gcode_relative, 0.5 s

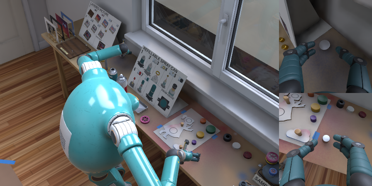R 396 -255 68, 68 30 -67, 56 -80 21, 41, tips 0 -30 146, 12 28 147, -12 29 147. L 390 770 69, 23 70 -67, 89 -43 -14, 54, tips 0 36 146, 12 -35 147, -12 -35 147. Base. Camera -293 -1191 1562, 28 68 -68, 92 -39 -1

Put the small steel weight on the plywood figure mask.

T1 G91 G1 X24.4 Y7.5 Z-26.8
T2 G91 G1 X0.0 Y0.0 Z0.0 A0.0 B0.0 C0.0 S54.1
